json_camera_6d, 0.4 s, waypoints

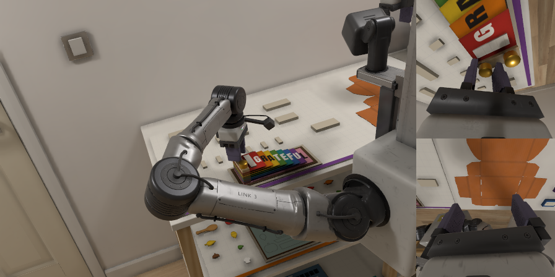R 604 -377 1179, 16 83 53, 86 -38 33, 94. L 82 42 1046, 16 83 53, -36 55 -76, 31. Base. Camera 684, -16 -83 -53
{"right": {"position": [0.604, -0.377, 1.179], "rotation": [-0.478, -0.404, 0.780, 0.863, -0.382, 0.332], "gripper": 0.094}, "left": {"position": [0.082, 0.042, 1.046], "rotation": [0.920, 0.066, -0.386, -0.356, 0.550, -0.756], "gripper": 0.031}, "base": [0.000, 0.000, 0.000]}

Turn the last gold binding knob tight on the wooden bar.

{"right": {"position": [0.604, -0.377, 1.179], "rotation": [-0.478, -0.404, 0.780, 0.863, -0.382, 0.332], "gripper": 0.094}, "left": {"position": [0.082, 0.042, 1.046], "rotation": [0.986, -0.125, -0.107, -0.022, 0.539, -0.842], "gripper": 0.019}, "base": [0.000, 0.000, 0.000]}
